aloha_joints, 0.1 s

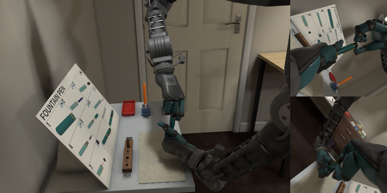R joints 47 43 -102 121 48 -38 -26, 228 -9 158, 12 5 -99, -30 95 1, 14, tips 18 27 106, 17 67 108, 6 43 74, -10 40 66. L joints -10 3 -44 43 -2 74 92, 230 -63 100, 11 -95 31, -98 -15 -11, 0, tips 65 -96 80, 23 -46 56, 5 -44 52, -12 -42 47. Torso joints 575. Base. Camera 309 643 559, 0 -90 -44, -100 3 -6
[-0.179, 0.045, -0.771, 0.758, -0.041, 1.287, 1.600, 0.00, 0.065, -0.096, 0.080, 0.023, -0.046, 0.056, 0.005, -0.044, 0.052, -0.012, -0.042, 0.047, 0.821, 0.747, -1.779, 2.120, 0.842, -0.658, -0.446, 0.14, 0.018, 0.027, 0.106, 0.017, 0.067, 0.108, 0.006, 0.043, 0.074, -0.010, 0.040, 0.066, 0.575, 0.000, 0.000, 0.000]

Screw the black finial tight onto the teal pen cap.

[-0.179, 0.047, -0.771, 0.760, -0.042, 1.286, 1.600, 0.00, 0.065, -0.095, 0.080, 0.023, -0.049, 0.055, 0.005, -0.049, 0.052, -0.013, -0.045, 0.046, 1.040, 0.615, -1.921, 2.009, 1.337, -0.717, -1.007, 0.15, 0.018, 0.027, 0.106, 0.017, 0.067, 0.107, 0.006, 0.044, 0.074, -0.010, 0.040, 0.065, 0.575, 0.000, 0.000, 0.000]
